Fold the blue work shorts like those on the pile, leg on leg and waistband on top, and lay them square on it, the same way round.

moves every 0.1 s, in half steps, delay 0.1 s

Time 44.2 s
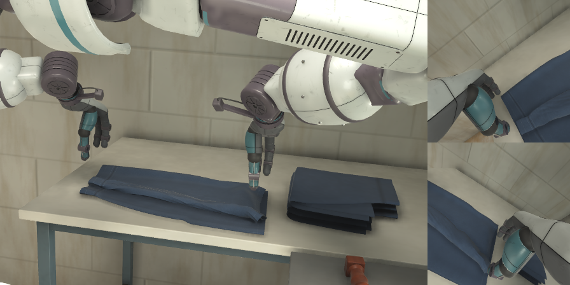C516 R534598527500600504525496597074t521511653i530605655m506605654e586513403 L431603574501600507475507403075t521490653i530394655m506394655e307559530

R464502529483504503500 L536498482480504505500
R465504527483504503500 L535498485480504505500
R468502527483504503500 L535498485482504504500e544502525
R469506526483504503500 L534502483482504504500e540502522
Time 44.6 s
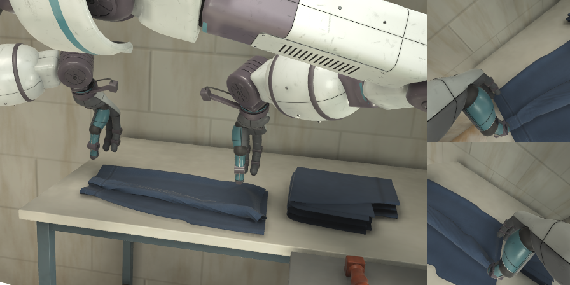C516 R527599533497600492528508596074t521511653i530605655m506605654e585521415 L438603570497600493472492404075t521490653i530394655m506394655e316561535

R470510523486504504500 L531506485483502503500
R473518521488502503500 L531514485486502504500
R474526519488502503500e490522549 L529522489488502503500
R477532517488502503500 L529528489489502502500
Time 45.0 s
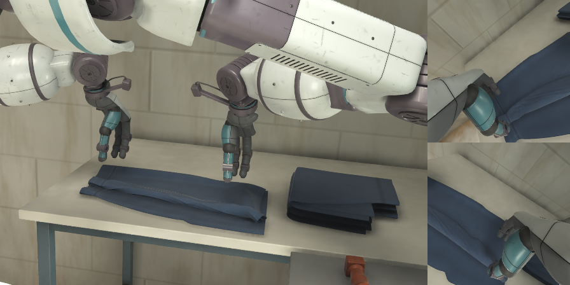C516 R521602537495598482529519594074t521511653i530605655m506605654e583527427 L444605566494598482471481406075t521490653i530394655m506394655e324562538

R480536517490502504500 L524532490489502502500
R482538513490502504500 L522532491492502503500
R484534512492502503500 L519530493492502503500
R487530510494502501500 L518530491494502501500
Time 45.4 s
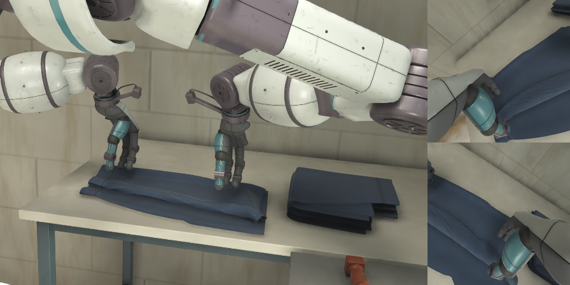C516 R517609540492596475530527591074t521511653i530605655m506605654e581532435 L449611564492596475470474408075t521490653i530394655m506394655e330566539

R489528509494502501500 L513526494494502501500
R492522505 L511520495
R495512503498500501500 L506510499498500501500
hold
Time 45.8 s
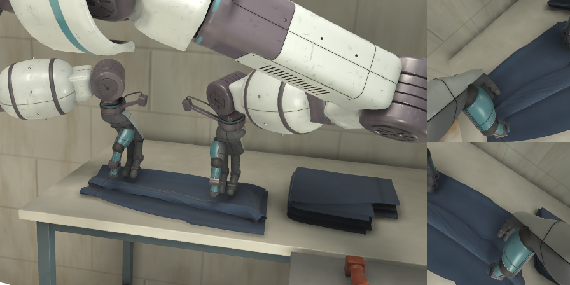C516 R515614542490595471531530590074t521511653i530605655m506605654e579536440 L452616563490595472469470410075t521490653i530394655m506394655e334568538

hold
hold
L500500500
R500502500 L500502500
R500504500 L500504500
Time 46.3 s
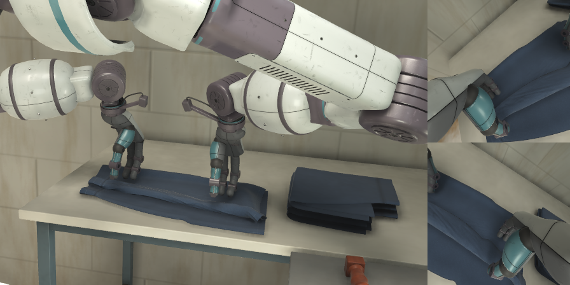C516 R515614542490595471531530590074t521511653i530605655m506605654e579536440 L452616563490595472469470410075t521490653i530394655m506394655e334568538

R500504500 L500504500
R500504500 L500504500
R500504500 L500504500
R500506500 L500506500
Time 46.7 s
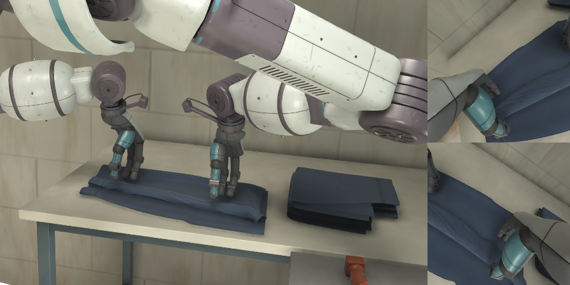C516 R515615542490595471531530590074t521511653i530605655m506605654e578537440 L452617563490595472469470410075t521490653i530394655m506394655e334569538

L500504500
R500504500 L500504500
R500504500 L500504500
R500506500 L500504500
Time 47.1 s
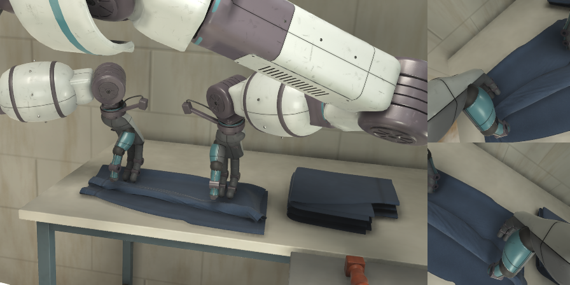C516 R515616542490595471531530590074t521511653i530605655m506605654e578537440 L452618563490595472469470410075t521490653i530394655m506394655e334569538

R500506500 L500504500
L500504500
R500502500
hold
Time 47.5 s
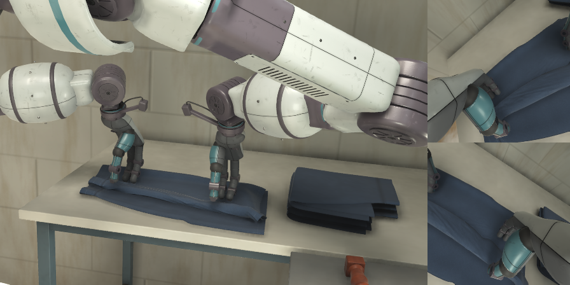C516 R515617542490595471531530590074t521511653i530605655m506605654e578537440 L452619563490595471469470410075t521490653i530394655m506394655e334569537

hold
R500502500 L500502500
R500506500 L500504500
R500508500 L500506500
R500506500 L500508500
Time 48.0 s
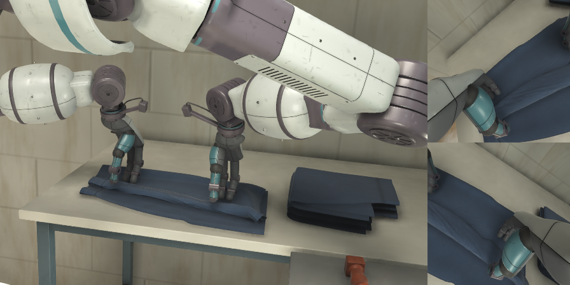C516 R515618542490595471531530590074t521511653i530605655m506605654e578538440 L452620563490595472469470410075t521490653i530394655m506394655e334569537

R500506500 L500508500
R500508500 L500508500
R500508500
R500508500
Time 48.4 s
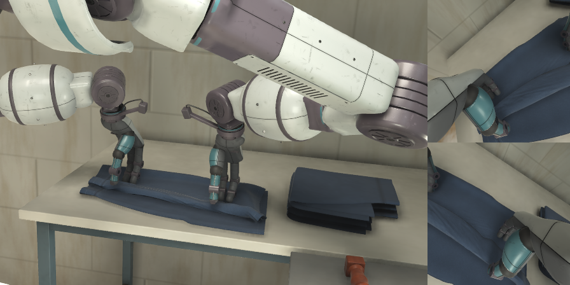C516 R515619542490595472531530590074t521511653i530605655m506605654e578538440 L452620563490596472469471409074t521490653i530395655m506395655e334570537

hold
Ri500501500m500501500
hold
L500508500m499498500
Rm499502501
Ri500502501 Li501498500
L499506498
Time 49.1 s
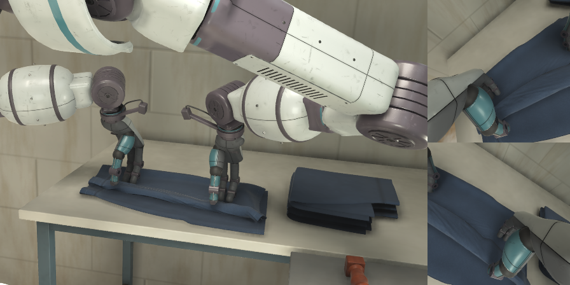C516 R515619542491596473531529591074t521511653i529605655m505605655e578538440 L452620563491596473469471409074t521490653i530396655m505395654e334570537

Ri501502500m500502500 Li501497500
R500506500496500500500 Lm500498500
Rm500503500
Ri501502500
R500508500 Lm501498500
Li500497500
Ri500503500
R500510500m500502501
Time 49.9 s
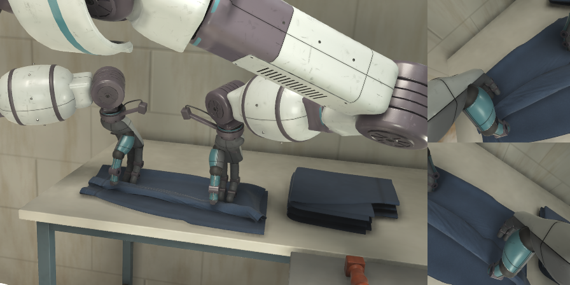C516 R515619542491596472531529590074t521511653i530605654m506605655e578538440 L452620563491596473469471409075t521490653i530395654m506394655e334570537

Lm500499501
Li501497500
hold
Rm501503500
hold
Rm501504501
Ri501504501m500504501
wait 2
L503500501m499499500
Ri501505500m500503500 L503498501m499500500
L502498499i500498500
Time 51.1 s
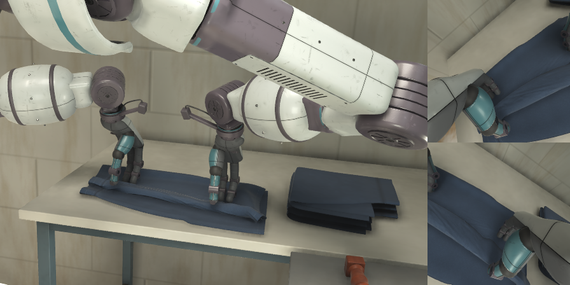C516 R515619542491596472531529590074t521511653i530604655m506606655e578539440 L452620563490596472469471409076t521490653i530393654m506394655e334570537

Ri501505499
hold
Ri501506499
Rm499503500 Li500501501m501501500
L501502502
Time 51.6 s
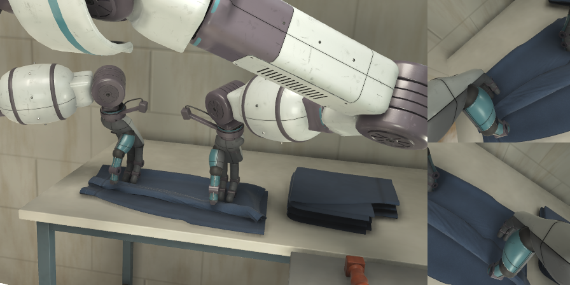C516 R515619542491596472531529590075t521511653i530605654m506606654e578539440 L452619562490595472469470410076t521490653i530393655m506394655e334570537

L502504503
R500510500 Li500501500
Li500501500
Rm500503501 Li500501499
Ri501506501
hold
L501502497
L500500493i499500500
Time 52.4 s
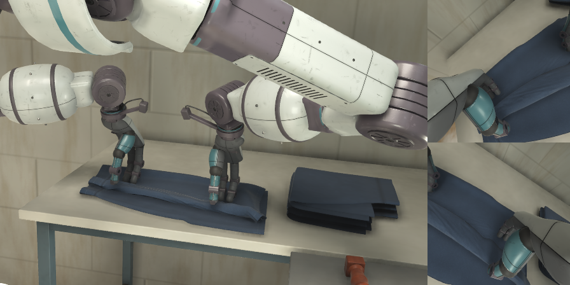C516 R515619542491596472531529590075t521511653i530605655m506606654e578539440 L452620563490595472469470410075t521490653i530395654m506395655e334570537

L499498491
L498500489
L497502488
Rm499502501 L496502486i501500500
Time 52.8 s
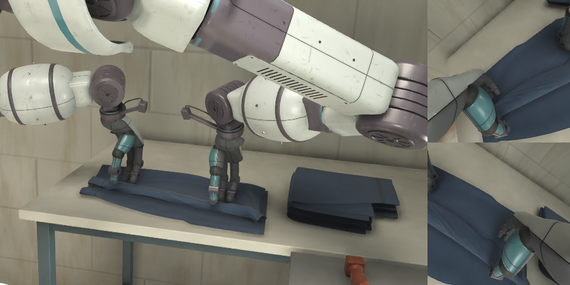C516 R515619542491596472531529590075t521511653i530605655m506606654e578539440 L452619561490595472469470410075t521490653i529394654m506395655e334570537

L495502484
L497502483
L497502483
Ri501507499 L495502484
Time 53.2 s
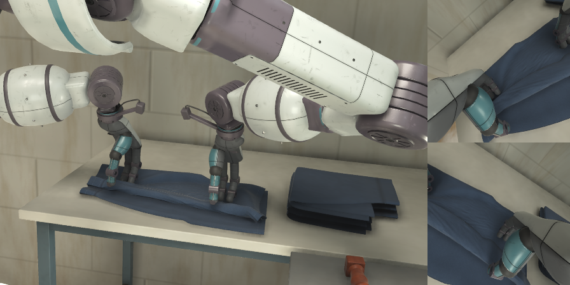C516 R515619542491596472531529590074t521511653i530605655m506605655e578539440 L451619557490595472469470410075t521490653i530394654m506395655e333571535

L494502483
Rm500503500 L495502480i500501501
L495502480
L493502478i500502500
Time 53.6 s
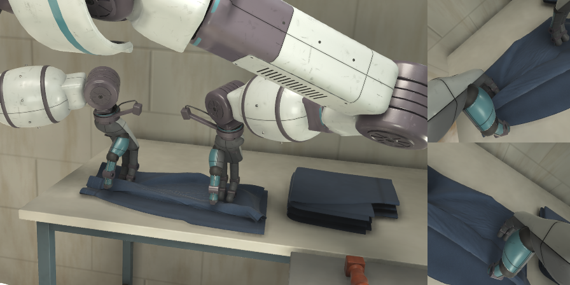C516 R515619542491596472531529590075t521511653i530606654m505605655e578539440 L449619554490595472469470410076t521490653i530393655m506395655e331571534

Ri500507500 L493502478
L492502479i500503500
L491502478e489498497
L490500476
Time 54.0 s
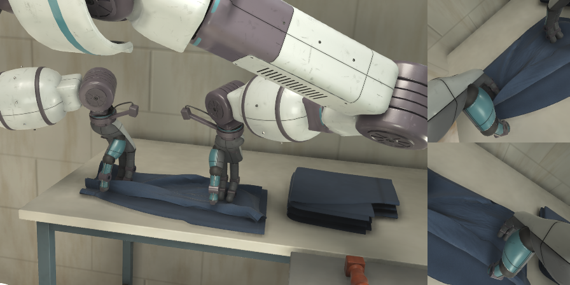C516 R515619542491596472531529590075t521511653i530606654m506606654e578539440 L448619549490595472469470410075t521490653i530395655m506395655e330572532

L490502476i499501500
Ri501506500 L491502475
Rm500502501 L493502481i499500499
L496502490
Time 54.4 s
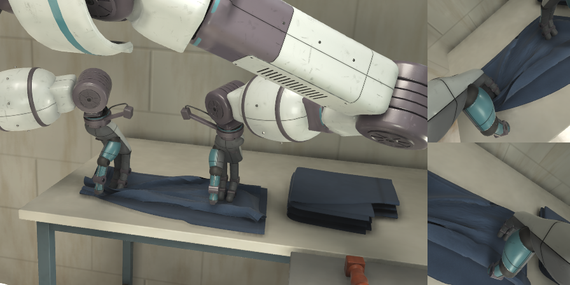C516 R515619542491596472531529591075t521511653i530606654m506606654e578539440 L446619543490595472469470410075t521490653i530395655m506394655e327573531

L499502498m499500499
hold
Ri500506501 Lm499500500
Li501500500
hold
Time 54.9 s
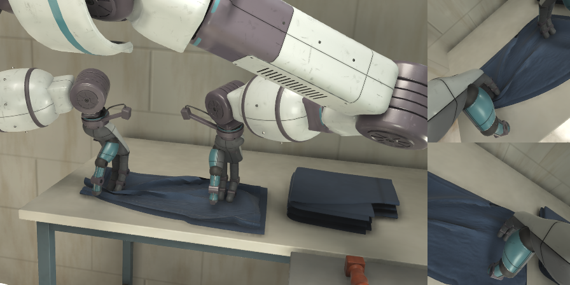C516 R515619542491596472531529590075t521511653i530605654m506605655e578539440 L445619542490595472469470410075t521490653i529395654m506394654e327573531

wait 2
Ri500506499 Li500501501
R502510499
Rm501502500 L503502505
L505502511m500501500
L506502517
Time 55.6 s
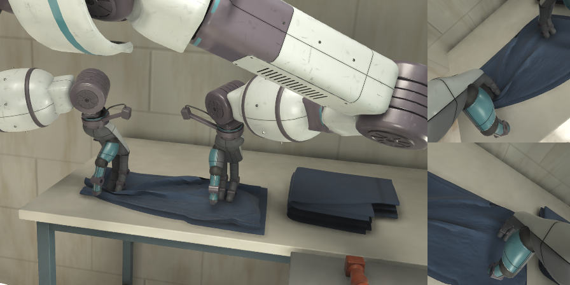C516 R515619542491596472531529591075t521511653i530606655m506606655e578539440 L445619543490595472469470410075t521490653i530395655m505394654e327573531

Rm500502500 L507500519
L507500519i500499500
L506502517m500499500
R502510499 L506502517
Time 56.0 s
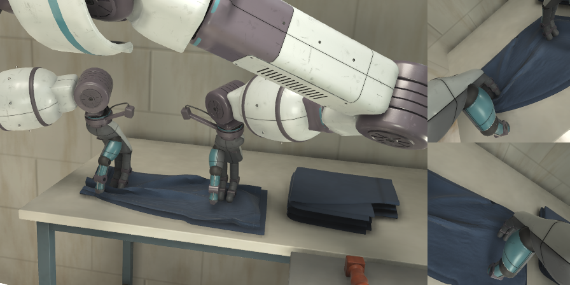C516 R515619542491596472531529590075t521511653i530606655m506606654e578539440 L446619546490595472469470410074t521490653i530396655m505395654e328572532

L507500519
Ri501506500 L507500519
L507502519
L506502517
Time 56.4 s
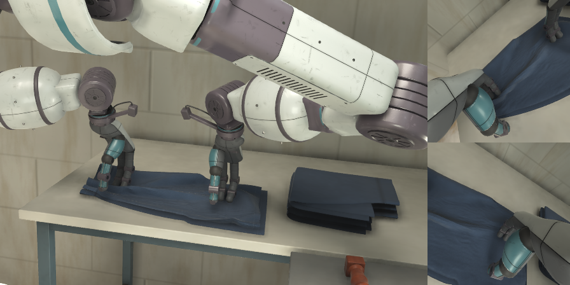C516 R515619542491596472531529591075t521511653i530606655m506606654e578539440 L448619549490595471469470410075t521490653i530395655m505394654e330572533

Ri500505500 L506502517
L507502519
L507502519e505492508
L507500519
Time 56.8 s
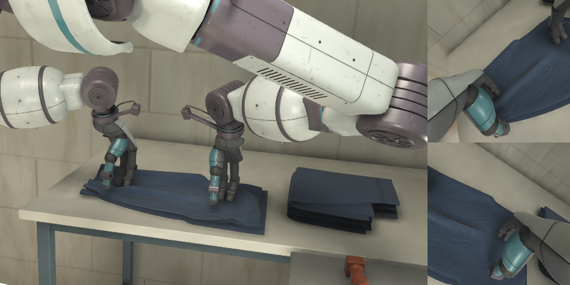C516 R515619542491596472531529590075t521511653i530606655m506606654e578539440 L449619553490595471470470410075t521490653i530395655m505394654e331572534

Rm499501501 L507500519
L504502514
L503502508
R501512497
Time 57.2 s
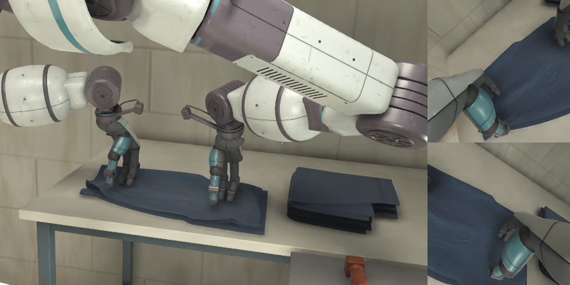C516 R515619542491596472531529591075t521511653i530606655m506605655e578538440 L450619556490595471469470410075t521490653i530395655m505394654e332570535

hold
R502510499m500502500
L502500503
L503500508
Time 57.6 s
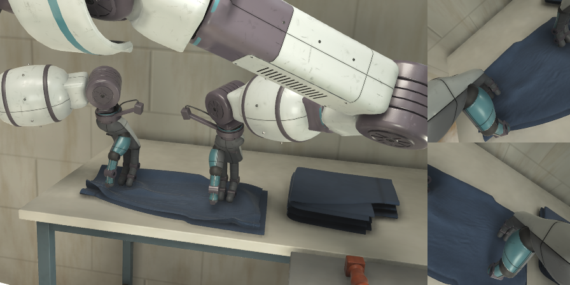C516 R515619542491596472531529591075t521511653i530605655m506605655e578538440 L450619557490595472469470410075t521490653i530395655m505394654e332570535

L502500511
L502502511
L503502512
L503502512
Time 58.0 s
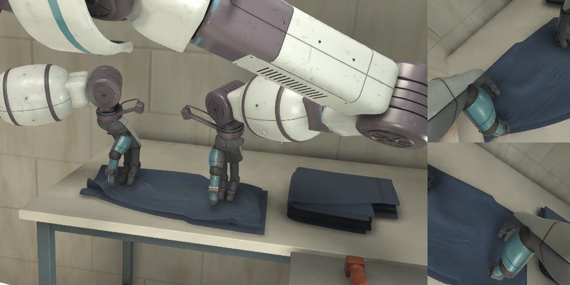C516 R515619542491596472531529591075t521511653i530605655m506605654e578538440 L450619558490595472469470410075t521490653i530395655m505394654e332570536

L502502511
Li500499499
hold
hold
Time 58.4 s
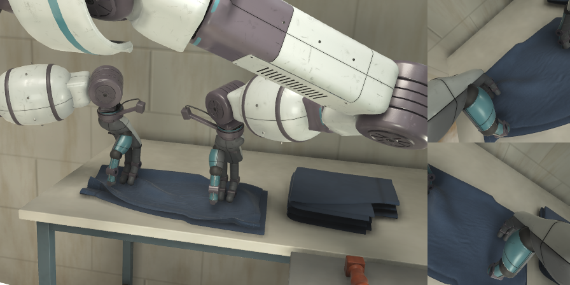C516 R515619542491596472531529591075t521511653i530605655m506605654e578538440 L451619560490595472469470410075t521490653i530395655m505394654e333570536

hold
L498492501
L498482501497500499500i499500500
L497478502
L496482500
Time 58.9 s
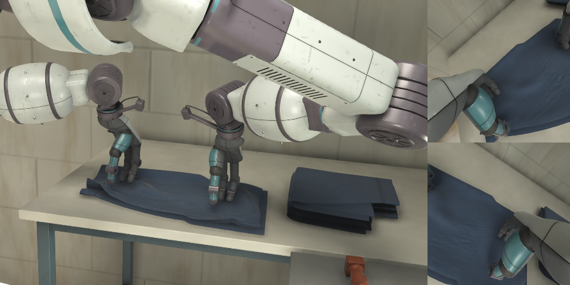C516 R515619542491596472531529591075t521511653i530605655m506605654e578538440 L450617560490595471469470410075t521490653i530394654m505394654e333569536

L493486497
L491490496i501500500
L486496497500496500500
Rm501502501 L480500498498492501500
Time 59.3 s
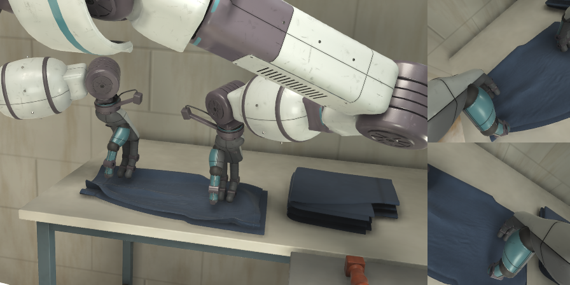C516 R515619542491596472531529591075t521511653i530605655m506605654e578538440 L449614559491595471469469410075t521490653i529395654m505394654e331568537

L470500497498490501500
L464500494500490500500
Rm500502500 L460500492500490500500e462490488
L461502491500490500500
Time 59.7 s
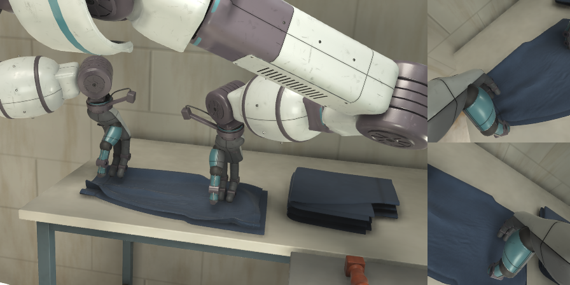C516 R515619542491596472531529591074t521511653i530605655m506605655e578538440 L443614558492595470475469408075t521490653i530395654m505394654e326568534

L468500490500492500500
L473502486498492501500
L482500483
L488504481
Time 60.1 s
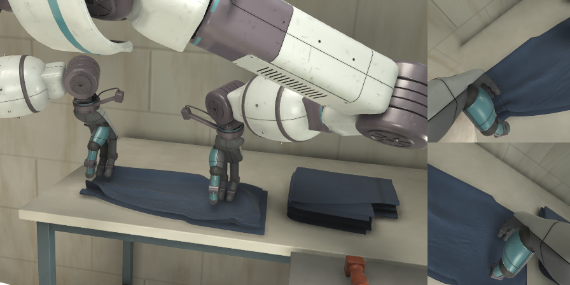C516 R515619542491596472531529591075t521511653i530605655m506606654e578538440 L435614555495595469482469407075t521490653i530395654m505394654e319567531

L493506481
Rm499502501 L496506479
Ri499505500 L499506479
L499506479
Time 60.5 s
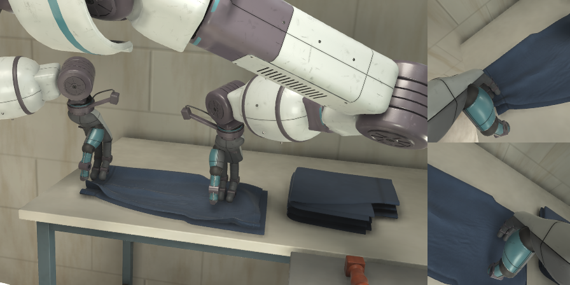C516 R515619542491596472531529591075t521511653i530605655m506606654e578538440 L434614552495595469482469407075t521490653i530395654m505394654e317568530

L500508481
Ri500505500m500502500 L498508482
L499510484
L498508485
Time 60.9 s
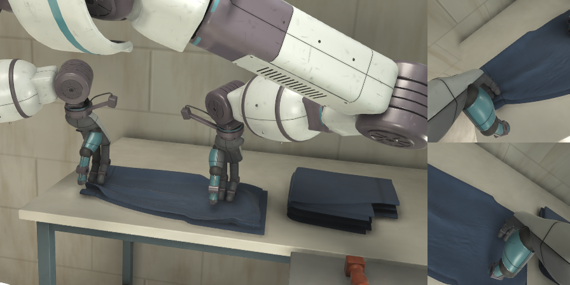C516 R515619542491596472531529591075t521511653i529605655m505605655e578538440 L433616547494595469482469407075t521490653i530395654m505394654e316569528

L499510487
L497510488
L500512488
L501512490
